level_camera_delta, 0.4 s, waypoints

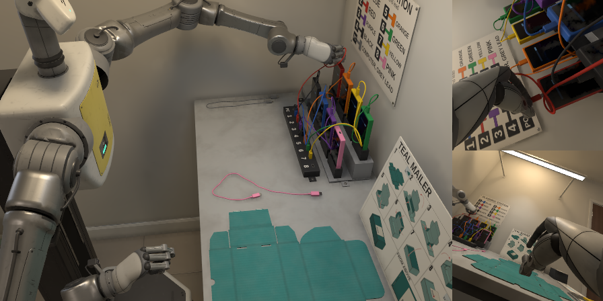R -178 925 663, 82 44 38, 47 -88 2, 9, tips 17 33 122, 18 68 124, 7 47 81, -11 44 71. L 372 751 1379, 81 26 53, -55 3 83, 0, tips 19 -44 123, 19 -58 124, 7 -48 68, -11 -46 61. Base. Camera 1025, -3 65 76, 100 4 0

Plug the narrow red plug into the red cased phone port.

R501500500501500500501t500500500i500500500m500500500r500500500 L500505500500500500500t505465477i508532473r500500501 B500500500
